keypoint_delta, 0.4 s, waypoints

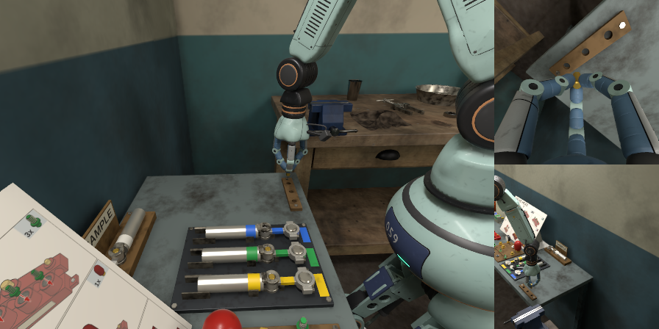R 114 354 632, -1 100 1, -91 -1 -41, 5, tips 0 -11 146, 10 6 146, -9 5 146. Base. Camera 432, 0 48 88, 100 1 0

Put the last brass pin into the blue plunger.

R441492349504501501496501497t500517490i478487484m523487483
